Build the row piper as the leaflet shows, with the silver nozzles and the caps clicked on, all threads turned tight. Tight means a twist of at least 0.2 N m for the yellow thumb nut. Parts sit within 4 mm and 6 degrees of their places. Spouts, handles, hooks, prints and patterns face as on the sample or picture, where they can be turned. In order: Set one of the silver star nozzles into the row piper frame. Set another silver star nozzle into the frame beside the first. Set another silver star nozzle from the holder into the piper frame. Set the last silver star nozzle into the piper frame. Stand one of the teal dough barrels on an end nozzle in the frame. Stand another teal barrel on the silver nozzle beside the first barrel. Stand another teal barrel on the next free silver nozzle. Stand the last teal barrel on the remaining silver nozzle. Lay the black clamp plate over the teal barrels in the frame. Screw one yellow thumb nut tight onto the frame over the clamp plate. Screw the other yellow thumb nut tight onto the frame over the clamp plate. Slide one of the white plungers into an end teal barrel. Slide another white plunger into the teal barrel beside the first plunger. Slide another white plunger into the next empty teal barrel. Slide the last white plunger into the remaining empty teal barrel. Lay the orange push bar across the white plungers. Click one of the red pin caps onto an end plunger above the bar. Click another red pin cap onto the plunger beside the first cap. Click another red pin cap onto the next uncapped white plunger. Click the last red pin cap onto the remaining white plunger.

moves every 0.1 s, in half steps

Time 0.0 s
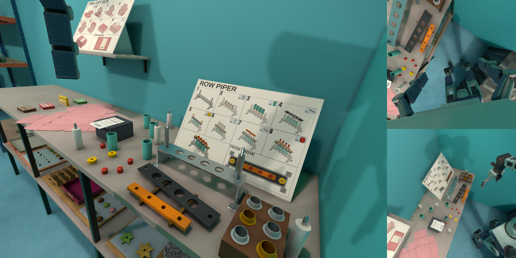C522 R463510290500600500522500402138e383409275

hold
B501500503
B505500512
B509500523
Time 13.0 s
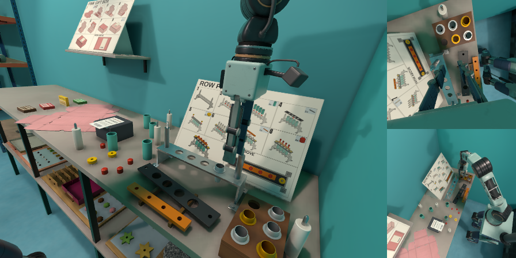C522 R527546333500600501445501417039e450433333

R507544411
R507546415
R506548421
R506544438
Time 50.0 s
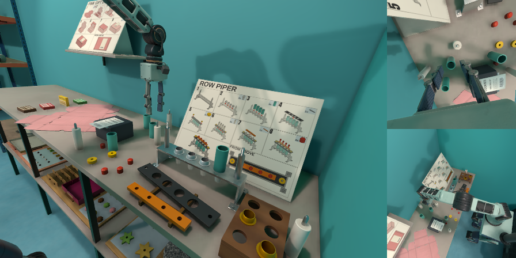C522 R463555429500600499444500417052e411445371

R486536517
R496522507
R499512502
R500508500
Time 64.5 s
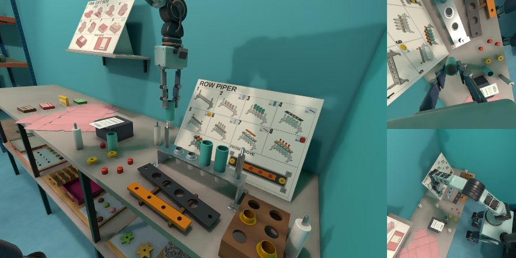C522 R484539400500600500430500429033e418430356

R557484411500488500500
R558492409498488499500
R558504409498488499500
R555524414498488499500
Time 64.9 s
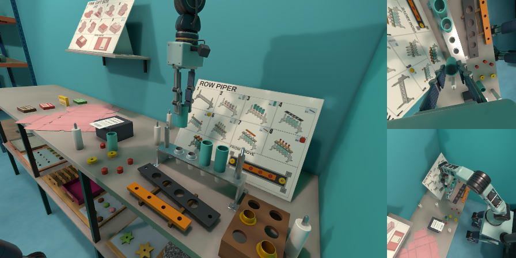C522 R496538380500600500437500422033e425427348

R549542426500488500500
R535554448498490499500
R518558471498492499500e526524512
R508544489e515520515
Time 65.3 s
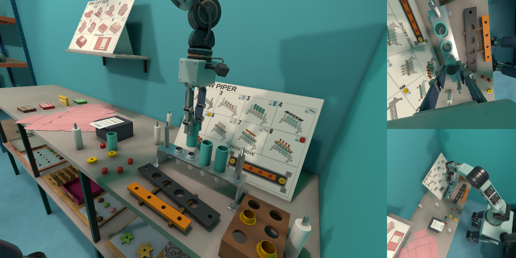C522 R504549368500600500443500418033e433430347

R504528497500498500500
R500514500500498500500
R500508500
hold
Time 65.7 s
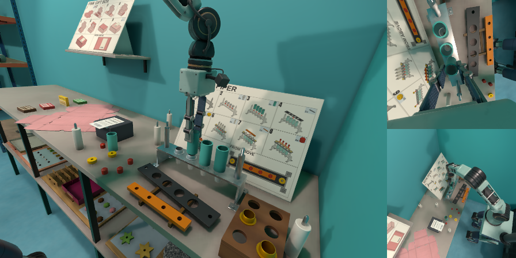C522 R505553367500600500445500417033e435432349

hold
R500500500
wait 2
R500502500
R499508502
R499510502
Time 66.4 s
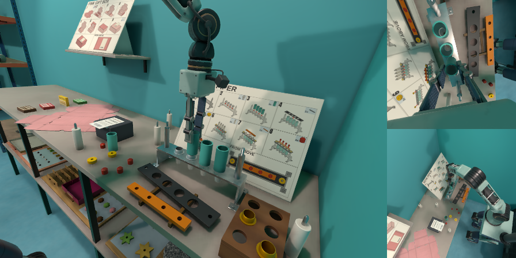C522 R505554368500600500444500417033e435433349

R498510499
R498510499
R500510500
R502510501
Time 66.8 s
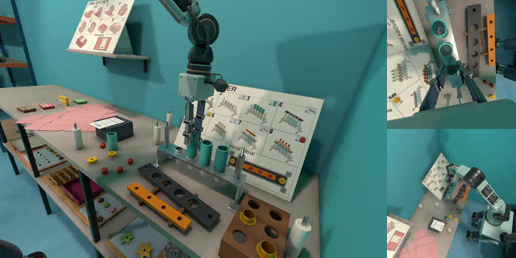C522 R504556368500600500444500417033e436434349

R500510500
R500510500
R500508500
R500508500
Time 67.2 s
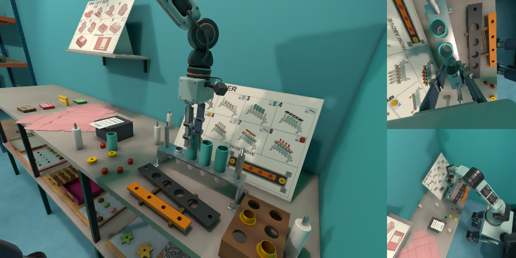C522 R504558368500600500444500417034e437434350

R500508500
R500500500
hold
hold
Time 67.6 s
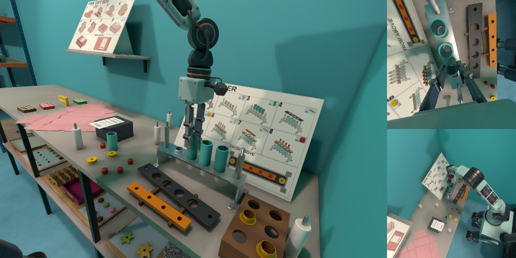C522 R504558368500600500444500417033e437434350

hold
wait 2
R500500500500500500513
hold
hold
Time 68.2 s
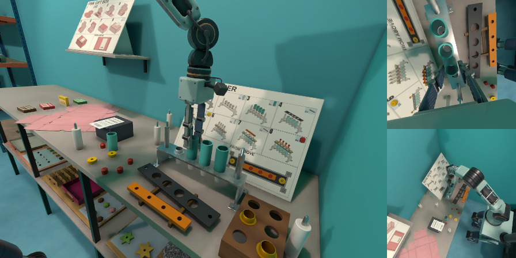C522 R504558368500600500444500417046e437434350

hold
R500494500
R500478500
R497460501500500500505
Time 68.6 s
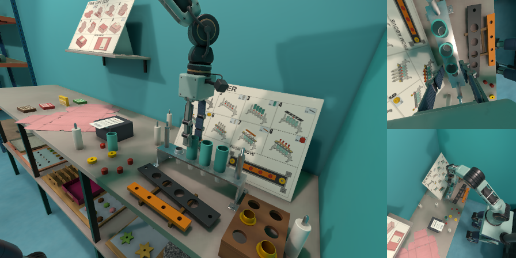C522 R504555368500600500444500417047e436433349

R492442502
R477436508
R449446518
R423464529500500500500
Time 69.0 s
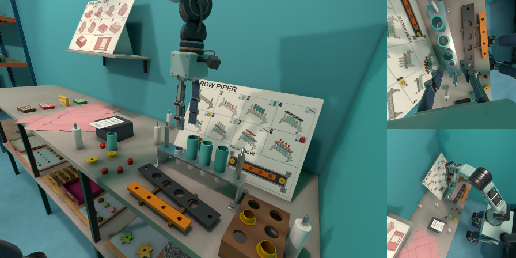C522 R496543370500600500444500417052e428426345

R409482535
R403498536
R402508538
R404512539
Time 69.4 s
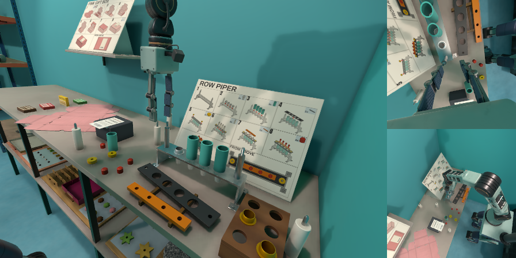C522 R475542379501600500444500417052e415420342

R405516537
R403518536
R403518536
R402520538
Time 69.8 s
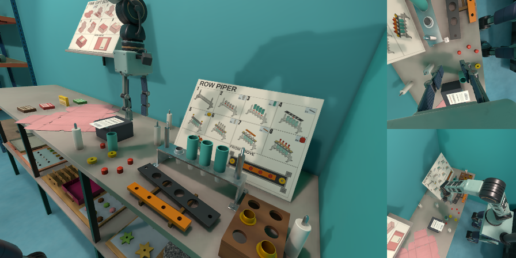C522 R454546387501600500445500417052e406419342

R405524537
R406530536
R411538534
R423546529
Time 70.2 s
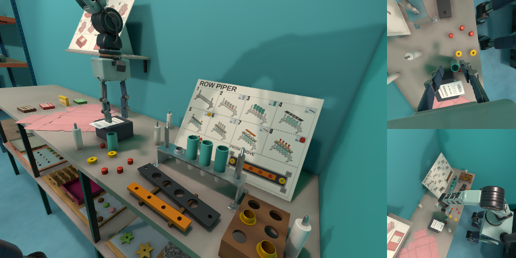C522 R434553394501600500445500417052e398420344

R447548522
R470544513
R485532506
R495518502
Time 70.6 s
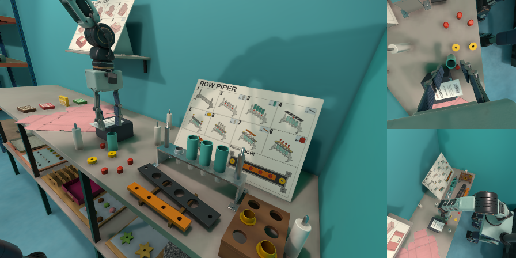C522 R428561397501600499445500417052e395424351

R500510500502500501500
hold
R500502500
hold
hold
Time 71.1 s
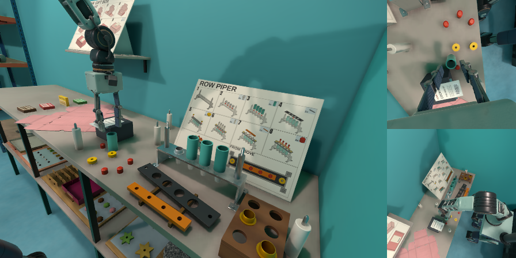C522 R428563397500600500444500417052e396424351

hold
hold
R502518501
R501536503
R501544503
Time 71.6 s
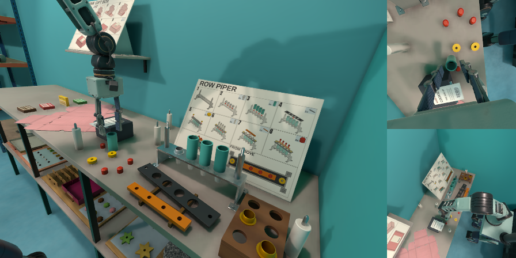C522 R428567397500600500445500417052e396426354

R500542500
R500534500
R500520500
R502510501
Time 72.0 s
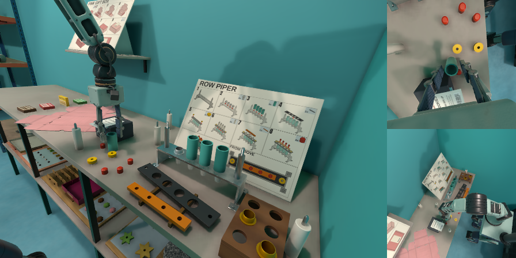C522 R428574397500600500445500417052e398430359

R500506500
hold
hold
R500500500500500500480
hold
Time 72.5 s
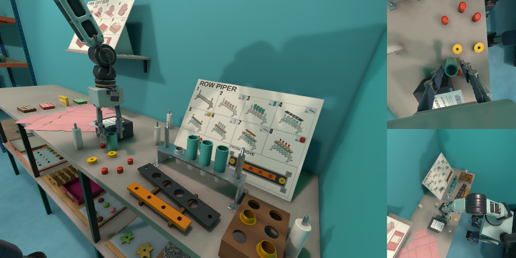C522 R428575397500600500445500417051e399431359

hold
hold
hold
hold
R500496500500500500496
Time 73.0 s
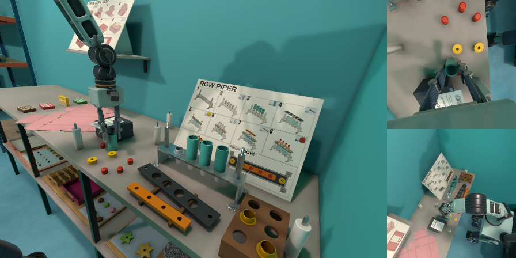C522 R428575397500600500445500417034e399431359

R504482497
R512466495e493482480
R532448488e500474470
R552436483e511470463
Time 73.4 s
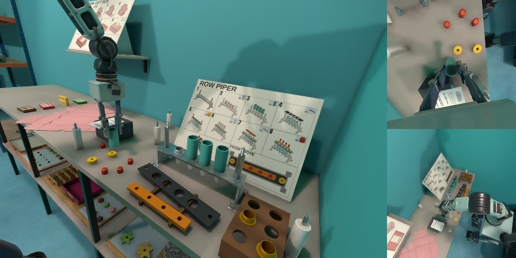C522 R432568396500600500445500417034e398427355

R570434476
R578434474
R580436473
R581436471
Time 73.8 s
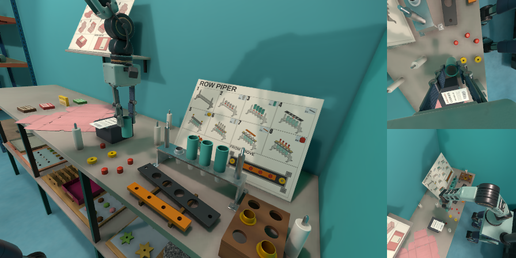C522 R448553391500600501445500417034e403421346

R579438472
R579436472
R580436473
R580438473
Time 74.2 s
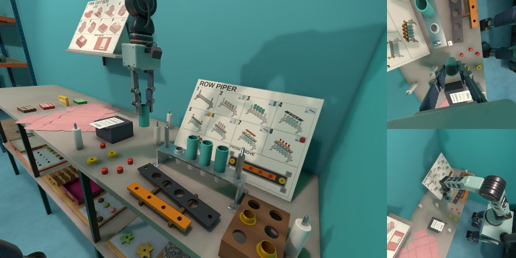C522 R465539384500600500445500417034e409418340

R583446472
R583454472
R583480472
R578510474
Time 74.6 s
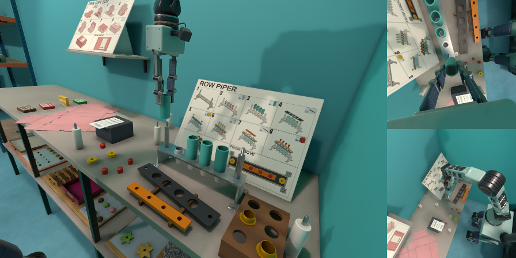C522 R481530379500600500445500417034e416419339

R563550480
R543576487
R524582493
R511572497
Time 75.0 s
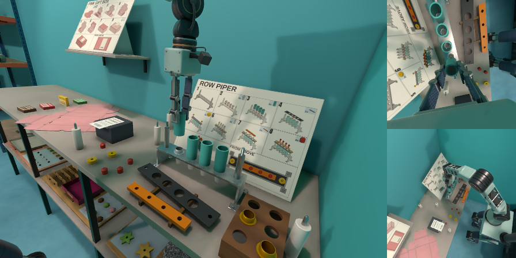C522 R494544375499600500445499417034e426426346

R503552499
R500532500
R498518499
R500510500
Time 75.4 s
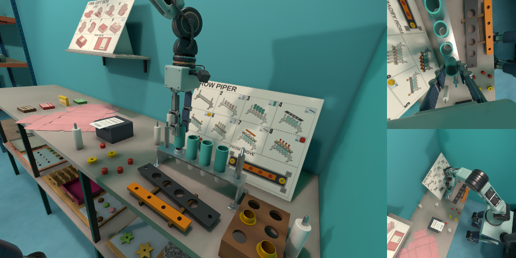C522 R494552375500600500445500417034e428429349

R500504500
hold
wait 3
R500502500
R501508498
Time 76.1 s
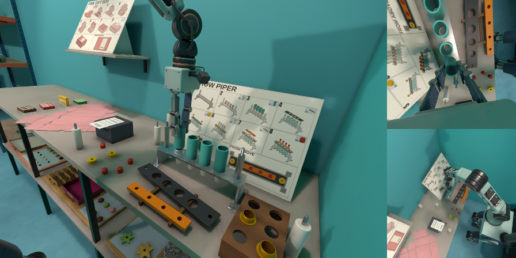C522 R494553374500600500444500417034e429429349

R499512497
R498510499
R500508500
R500510500
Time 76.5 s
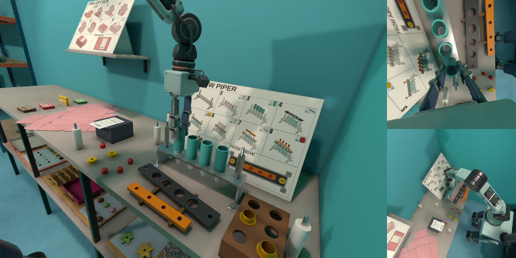C522 R494555374500600500444500417034e429430350

R502510501
R500510500
R499508502
R499508502
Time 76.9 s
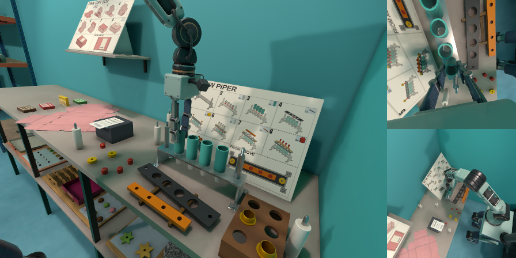C522 R494557374500600500444500417034e430431351

R500510500
hold
R500500500
hold
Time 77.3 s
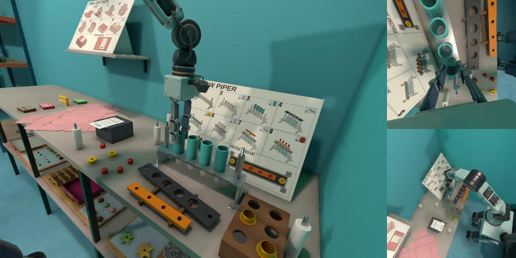C522 R494558374500600500445500417034e431432351

hold
hold
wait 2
R500500500500500500513
hold
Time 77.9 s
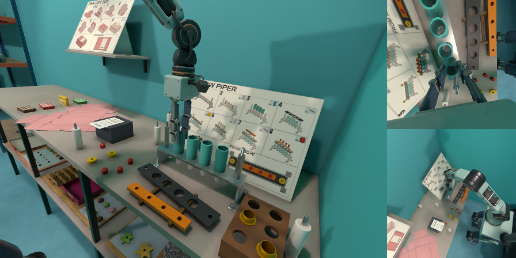C522 R494558374500600500444500417036e431432351

hold
hold
R500496500
R500482500
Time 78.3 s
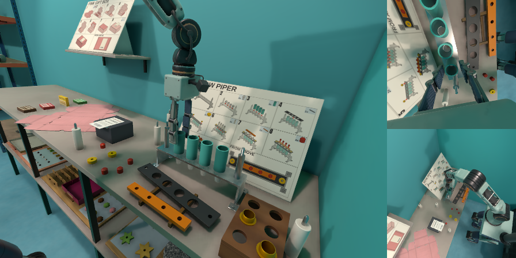C522 R494557374500600500444500417047e430431351

R501464498500500500515
R498448495
R498444483500502500500
R498456458500506500500
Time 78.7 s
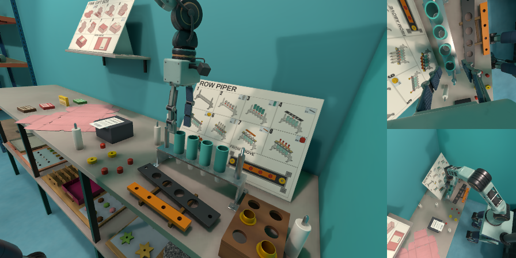C522 R494548373500600500444500417062e427427346

R498476433500506500500
R496502414499508502500
R497524410499508502500
R497550421500508500500
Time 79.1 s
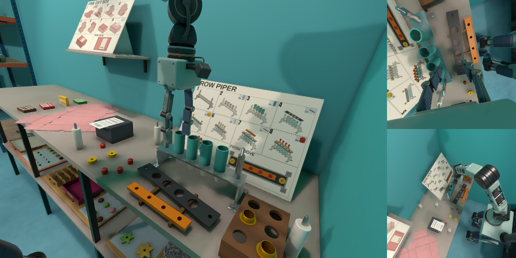C522 R493549354500600501439500421062e427422339

R498570436498508499500
R498586453497508501500
R499588472500506500500
R499576486500506500500
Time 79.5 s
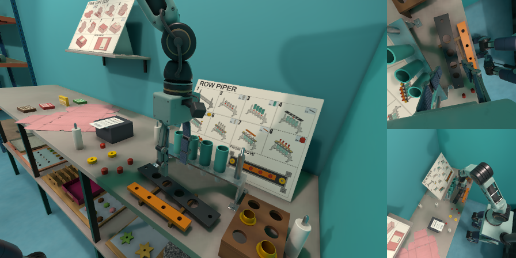C522 R493565345500600500435500424062e436427340

R499560493
R501540498500502500500
R501522498501502498500
R500512500
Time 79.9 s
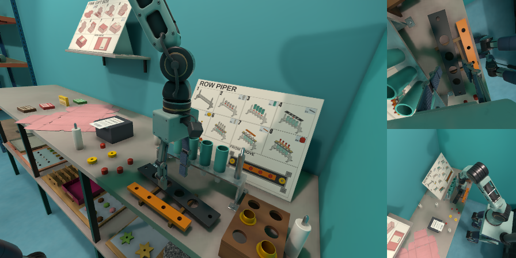C522 R493574344500600500433500425062e442432343

R500508500
hold
hold
hold
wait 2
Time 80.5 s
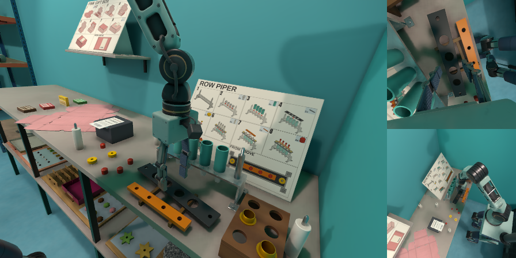C522 R493575344500600500433500426062e443433343

R500512500
R501524503
R501528503
R500526500
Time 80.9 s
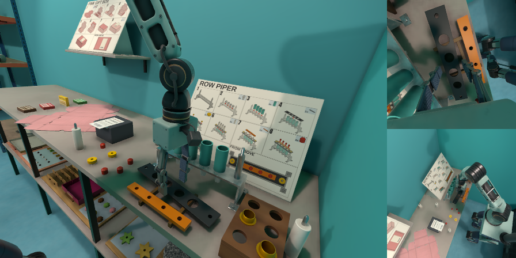C522 R493580344500600500433500426062e445435344

R501518498498500499500
R500512500
R499506502500500500500
R500502500
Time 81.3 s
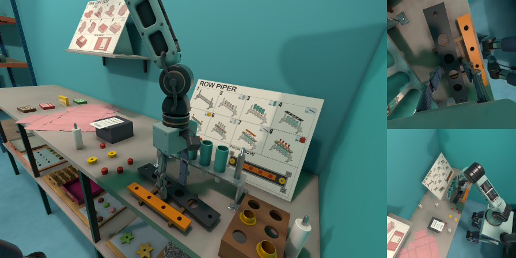C522 R493582344500600500433500426062e447437345

hold
hold
R500500500500500500474
hold
hold
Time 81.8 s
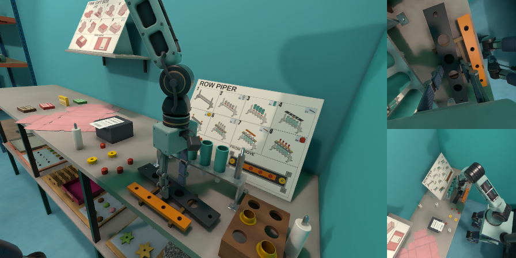C522 R493583344500600500433500426048e447437344

hold
hold
hold
hold
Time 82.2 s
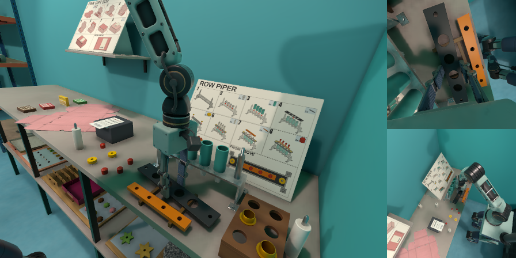C522 R493583344500600500433500426047e447437344

hold
R500498500
R500482500500498500500
R501462503
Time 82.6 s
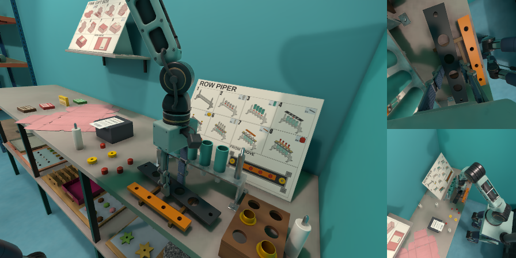C522 R493580344500600500434500425047e446436344

R505436507500496500500
R512416511500492500500
R519404519499490502500
R525404525499490502500
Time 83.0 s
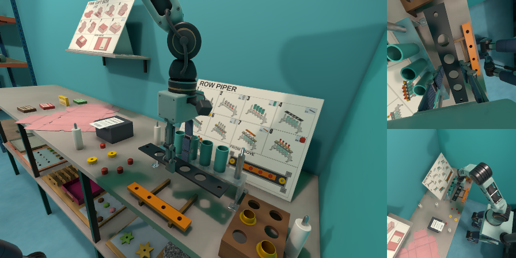C522 R496561348500600500438500421047e437428341

R529406530500492500500
R529412530500492500500
R527430526500492500500
R521454520500494500500
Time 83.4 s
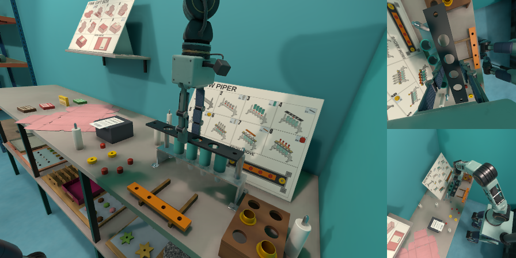C522 R502544354500600500443500418047e431424339

R515476515
R509494509500498500500
R504504505
hold
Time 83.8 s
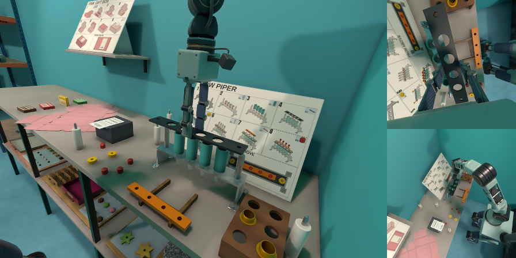C522 R504543355500600500444500417047e432424339

R500502500
hold
hold
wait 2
R510500515
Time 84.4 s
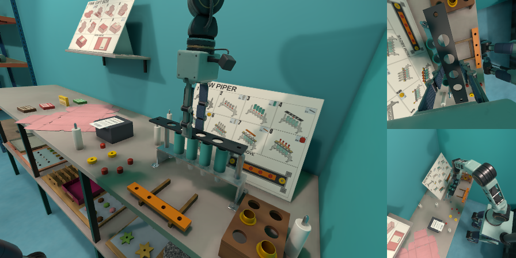C522 R504543356500600500444500417047e432424339

R521502529
R526504537
R524506536
R514508524
